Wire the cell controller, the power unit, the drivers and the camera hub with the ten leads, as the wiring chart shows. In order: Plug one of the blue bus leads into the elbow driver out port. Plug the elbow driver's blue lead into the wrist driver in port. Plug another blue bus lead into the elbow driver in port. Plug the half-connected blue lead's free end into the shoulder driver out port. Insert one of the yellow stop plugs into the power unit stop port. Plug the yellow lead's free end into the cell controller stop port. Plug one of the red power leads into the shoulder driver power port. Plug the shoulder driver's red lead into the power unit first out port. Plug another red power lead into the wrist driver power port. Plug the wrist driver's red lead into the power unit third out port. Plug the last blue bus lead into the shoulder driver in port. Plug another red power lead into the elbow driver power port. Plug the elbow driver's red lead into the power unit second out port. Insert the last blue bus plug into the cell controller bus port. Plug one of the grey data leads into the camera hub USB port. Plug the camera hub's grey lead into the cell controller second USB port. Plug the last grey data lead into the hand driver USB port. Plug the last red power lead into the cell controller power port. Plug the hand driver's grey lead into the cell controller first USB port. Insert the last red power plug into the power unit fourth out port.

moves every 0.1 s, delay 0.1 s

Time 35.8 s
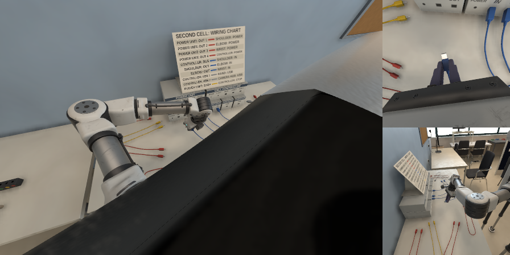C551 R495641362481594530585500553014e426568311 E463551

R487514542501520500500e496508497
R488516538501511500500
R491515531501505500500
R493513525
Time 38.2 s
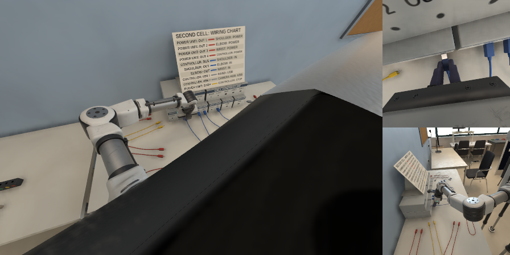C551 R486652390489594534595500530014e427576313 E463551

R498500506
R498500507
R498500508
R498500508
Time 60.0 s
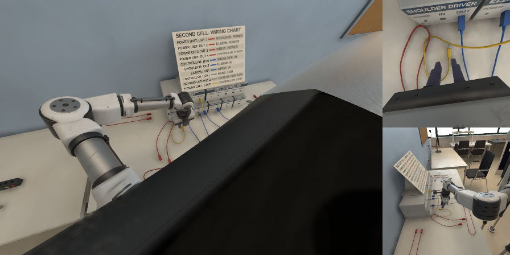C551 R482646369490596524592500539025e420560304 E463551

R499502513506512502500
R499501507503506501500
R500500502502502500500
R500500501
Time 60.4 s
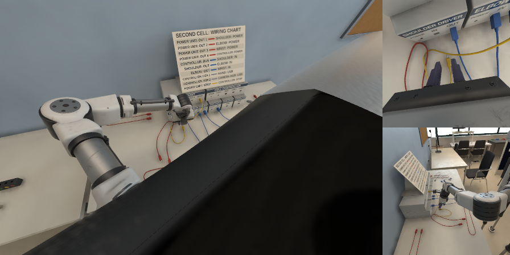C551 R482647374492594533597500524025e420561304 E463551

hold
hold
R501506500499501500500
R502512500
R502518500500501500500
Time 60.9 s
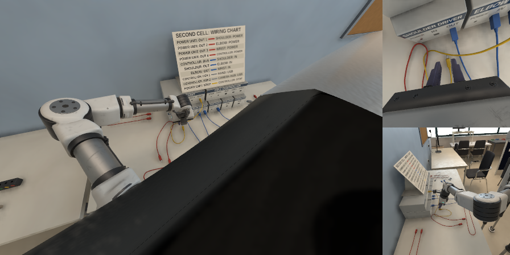C551 R482647374492594533597500524025e420561304 E463551

R502520500500502500500e503510505
R501519499
R501514500
R500509500
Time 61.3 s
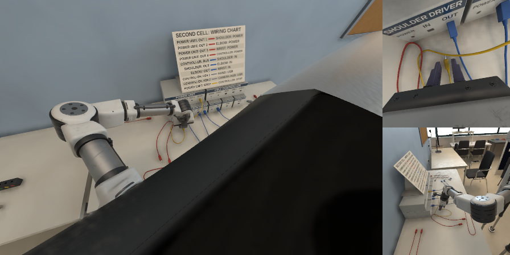C551 R483655374493594533598500521025e420566305 E463551

R500505500
R499502500
hold
hold
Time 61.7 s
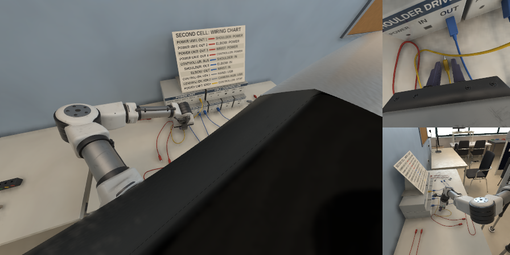C551 R483657374493594533598500521025e420567306 E463551

R500500500500500500475
hold
hold
hold
hold
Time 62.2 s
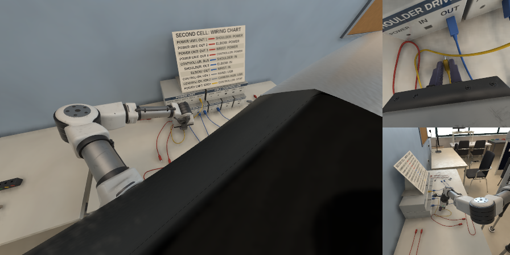C551 R483658374493594533598500521011e420567306 E463551

hold
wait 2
R500496500
R501490499
R501477498e499484496
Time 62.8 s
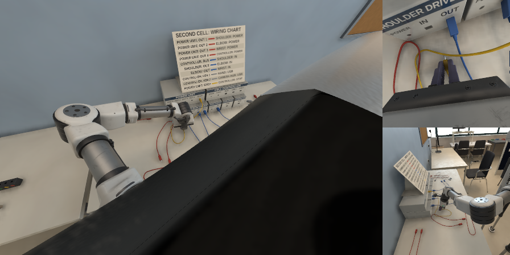C551 R483656374493594533598500521011e420567305 E463551

R501465498500499500500e499477494
R502453498501498500500e499470491
R504447498e501470491
R514450503500498500500e509474500
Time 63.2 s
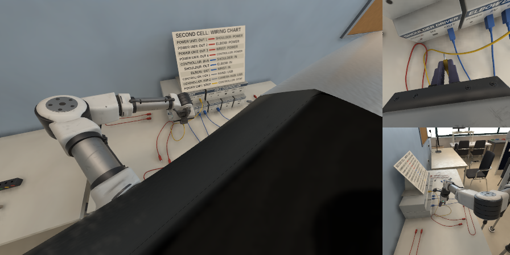C551 R483638373492594534597500523011e420555302 E463551

R527460510e519482513
R542475518500498500500e532491528
R553485524e542498536
R561492527501498500500e550505540
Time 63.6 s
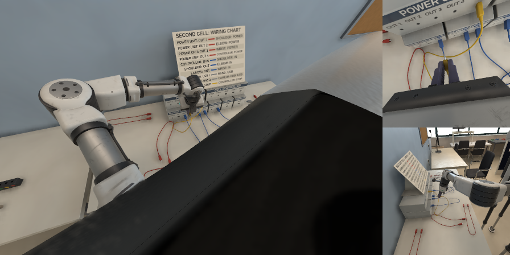C551 R496627378491594533597500526011e427551307 E463551

R563495528501498500500e555507538
R561497529501498500500e558507534
R557498530501498500500e556509528
R544502530e548511521
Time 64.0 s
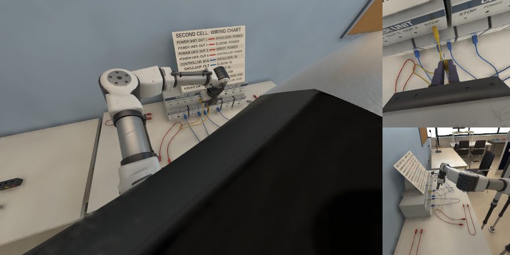C551 R521624390490594533596500528011e449553323 E463551

R528506530501499500500
R511508528
R501509524
R496507518
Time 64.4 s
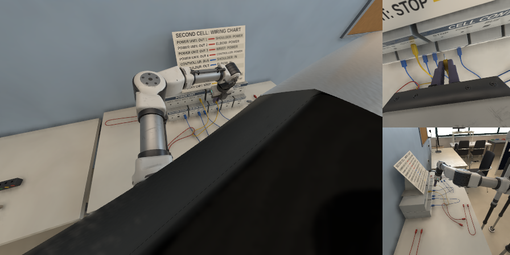C551 R531627402489594533595500530011e465558330 E463551

R496505512
R498502507
R499501503
hold
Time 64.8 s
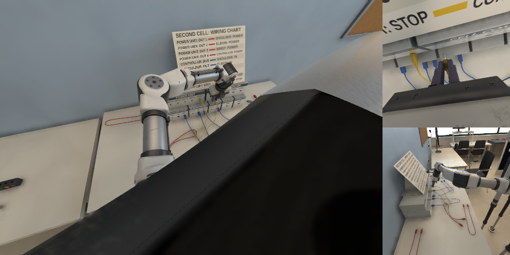C551 R530628407489593534596500530011e467561331 E463551

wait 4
R500500501
R499501503
R498502504
R498503505
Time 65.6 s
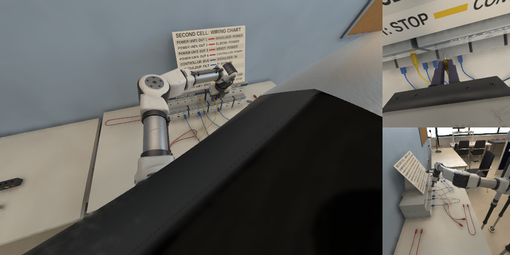C551 R530629407489593534595500530011e467561331 E463551

R499503505
R499503504
R498502504
R498501505
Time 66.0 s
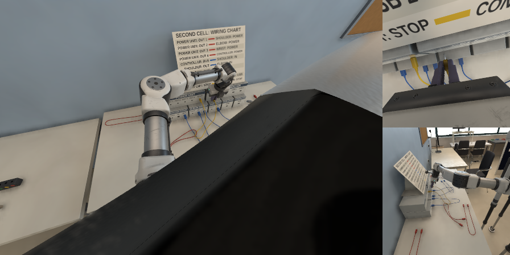C551 R529630409489593534595500530011e468562331 E463551

R499500506
R499500506
R498499506
R498499506e503497500
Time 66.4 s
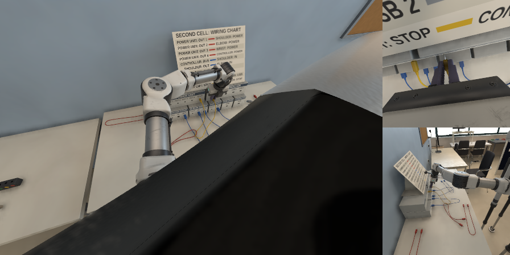C551 R529630411489594534596500530011e469563332 E463551

R497499507501500501500
R497499508
R497499508
R497499509
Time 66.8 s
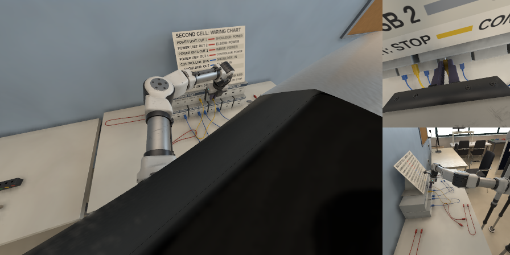C551 R528630413489594533596501529011e471563332 E463551

R496499511
R496499512
hold
hold
